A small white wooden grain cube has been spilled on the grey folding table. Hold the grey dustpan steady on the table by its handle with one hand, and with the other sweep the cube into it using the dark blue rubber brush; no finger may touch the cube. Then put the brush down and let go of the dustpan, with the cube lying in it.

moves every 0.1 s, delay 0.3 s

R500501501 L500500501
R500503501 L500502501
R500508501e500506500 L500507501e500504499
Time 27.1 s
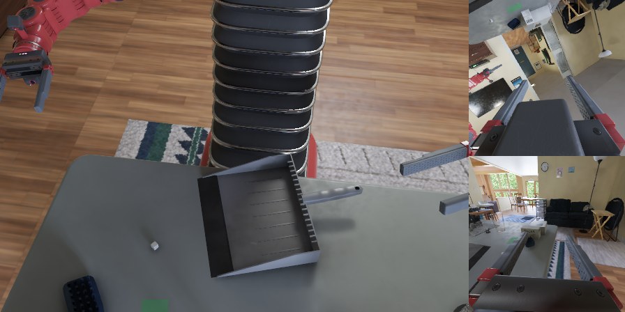C552 R395658398507507400401509494080e431645493 L561626332404507472524465409080e622596393

R500515501e499513500 L500515501e500512499
R499524501e499521500 L500523501e500520499
R499531501e499526500 L500530501e500527499
R500534501e500529499 L500533501e499531500
R500533501e500529499 L500533501e499530499
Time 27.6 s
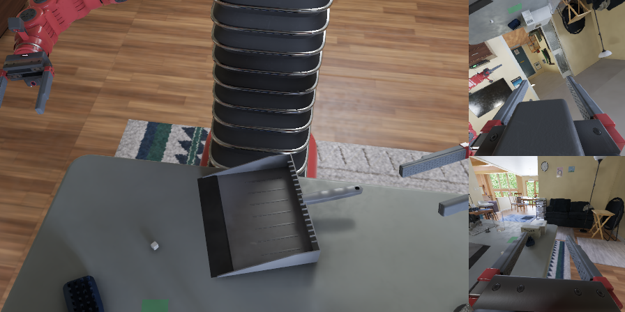C552 R395660398507507400401509494080e431647493 L561627332404507472524466409080e622598393

R500531501e500528500 L500531501e499528499
R500530501e500528500 L500529501e500527499
R500530501e499528501 L500529501e500526499
R500529501e499528501 L500529501e500526499
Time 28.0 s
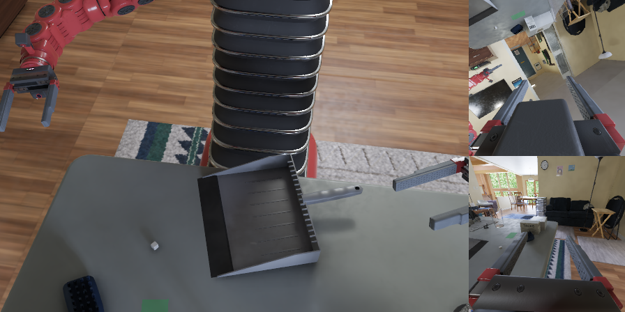C552 R395669398507507400401509494080e431655493 L561637332404507472524466409080e621607394

R500529501e499528501 L500529501e500526499
R500529501e500528500 L499529501e500526499
R500529501e500527501 L499528501e500525499
R500529501e500527500 L500528501e500525499
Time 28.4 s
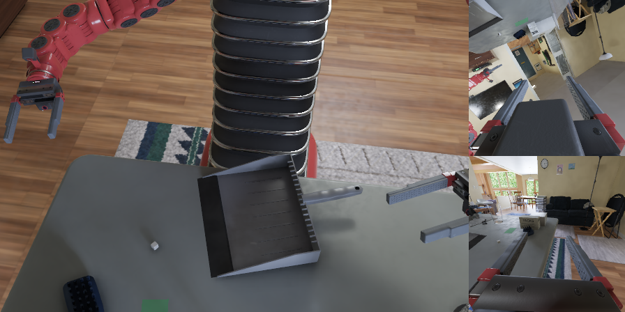C552 R395678399507507400401509494080e431664493 L561646332404507472524466409080e621616394

R500528501e499526501 L500528501e500525499
R500527501e499526501 L500527501e501524499
R500523501e499525502 L500523500e501519499
R500517501e499519502 L500516500e502512499
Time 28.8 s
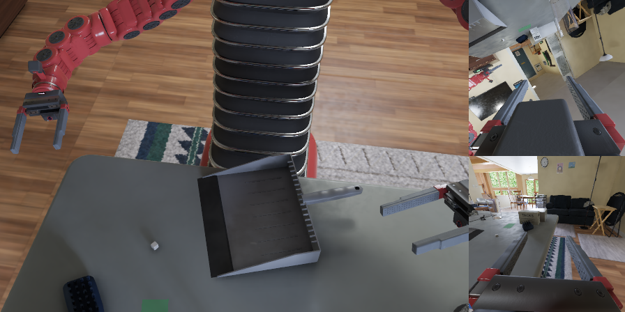C552 R395687399507507400401509494080e431673493 L561655332404507472524466409080e621625394

hold
hold
hold
hold
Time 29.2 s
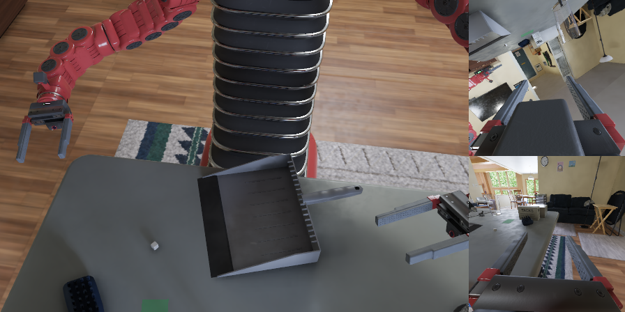C552 R395694399507507400401509494080e431681493 L561662332404507472524466409080e622633393

R501502496502500501500 L499503498495501496484
R503502492503499501500 L499505494489502492500
R506502486505498502500 L498508490481503487500
R508501483507498503500 L497510488476504484500
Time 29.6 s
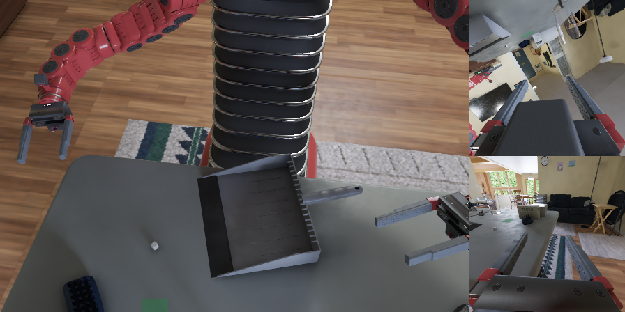C552 R395695399507507400401509494080e431683493 L561663332404507472524465409080e622633393

R510500478508498504500 L496512489472506481500
R512500475510497504500 L496512490471507479500
R512500472511497504500 L496511493469508478500
R513499470511496504500 L496511496470509479500
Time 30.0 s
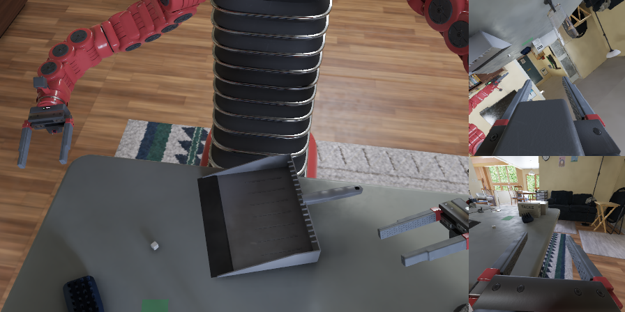C552 R395696396508511401401508493080e430681492 L561664330404512473519453414064e620636393

R514498469511496505500 L496510500469510479500
R514497469511496505500 L496510503470512479500
R514497469512496505500 L496510507470513479500
R514496469511497504500 L496509509471514479500
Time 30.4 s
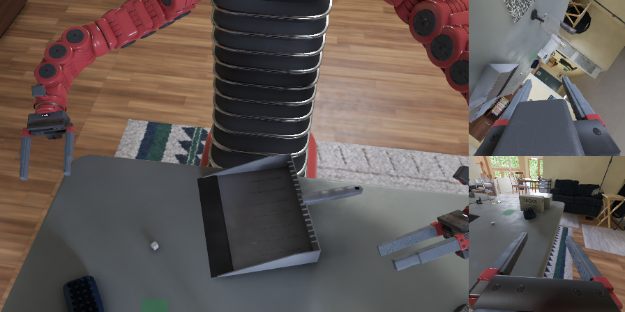C552 R400696387511523403401504490080e427676489 L560668327407526475496424436064e614641392

R514496469511496504500e485475470 L495510513471516480500
R514496469511496504500e488478468 L495509515473517481500
R512496473510496504500e491483469 L496509515477515483500
R510497479508497504500 L497507514481513486500
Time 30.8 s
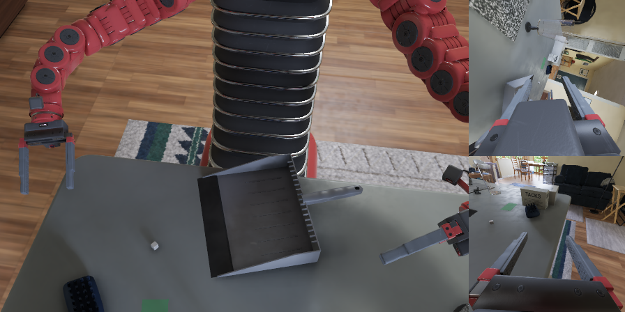C552 R403695378513534407401501487080e422669482 L559670328410537476473412461064e608645392

R508498484507498503500 L499506511484511489500
R507498485506498502500e495490479 L498506512486511490500
R509498481507497502500e496490473 L498507515484513488500
R511498477509496503500e496490465 L496508520481517486500
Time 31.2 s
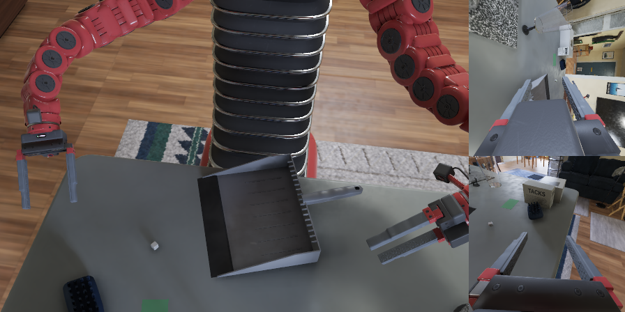C552 R408693368515546413402499482080e419663473 L557673332416550478450414496064e603648394

R512498473510495504500e496484459 L496508524478520483500
R513498471512495504500e497480454 L495508528476523482500
R513498470512495505500e500480451 L495509532476525481500
R514499469513494505500e502482446 L495511534477526482500
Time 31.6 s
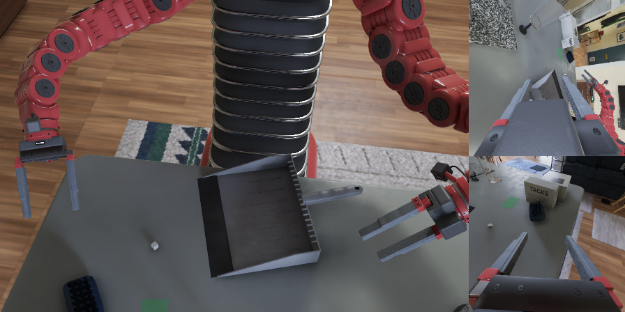C552 R410692362517553417402498479080e418661465 L557675336420556480441421517064e601651396

R514502470514494505500e507481443 L496513536478527482500e501496513
R513502470514494505500 L497513536479527483500e505494522
R514505471515493504500 L497514538480528483500e506492524
R514505471515493505500 L498515540480529483500e507490527
